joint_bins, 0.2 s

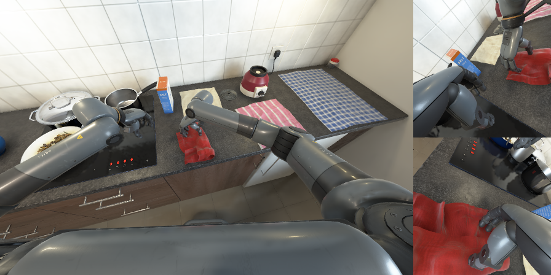R joints 55 20 -62 77 65 -66 -21, 564 57 925, -4 -23 -97, 17 96 -23, 61, tips 17 8 124, 27 85 124, 6 85 124, -16 85 121. L joints 4 71 -19 132 47 -59 32, 503 252 1046, 1 0 -100, -94 33 -1, 50, tips 16 -14 124, 27 -80 125, 6 -81 125, -16 -80 121. Torso joints 777. Base. Head -2 55. Camera 121 -2 1520, 57 -2 -82, -3 -100 0

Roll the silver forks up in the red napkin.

132 122 129 116 128 130 130 164 128 128 128 128 128 128 128 127 128 128 128 128 128 128 128 127 128 128 128 133 128 128 128 128 128 128 128 128 128 128 128 128 128 128 128 128 128 128
